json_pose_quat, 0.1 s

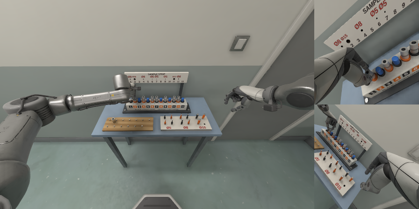R 510 -358 231, 19 7 -98, 92 34 21, 17, tips 15 28 134, 17 73 135, 7 47 80, -11 44 72. L 728 165 105, 7 -1 -100, -100 -1 -7, 5, tips 16 -35 134, 17 -64 135, 7 -49 68, -11 -47 60. Base. Head 0 43. Camera 137 -1 594, 72 0 -69, 0 -100 0
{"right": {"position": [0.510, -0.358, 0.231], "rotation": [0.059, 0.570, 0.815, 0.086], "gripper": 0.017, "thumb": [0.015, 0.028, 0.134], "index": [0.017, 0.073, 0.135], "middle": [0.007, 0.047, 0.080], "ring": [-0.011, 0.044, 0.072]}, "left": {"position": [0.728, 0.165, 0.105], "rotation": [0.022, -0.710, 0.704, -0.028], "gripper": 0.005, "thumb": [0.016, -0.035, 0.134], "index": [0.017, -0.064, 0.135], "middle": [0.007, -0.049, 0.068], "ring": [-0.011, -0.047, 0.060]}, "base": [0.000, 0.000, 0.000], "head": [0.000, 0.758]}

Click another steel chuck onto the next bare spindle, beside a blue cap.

{"right": {"index": [0.016, 0.074, 0.135], "middle": [0.006, 0.047, 0.080]}, "left": {"position": [0.729, 0.164, 0.097], "rotation": [0.014, -0.710, 0.704, -0.019], "gripper": 0.000, "thumb": [0.018, -0.058, 0.126], "index": [0.021, -0.042, 0.127]}, "head": [-0.001, 0.756]}
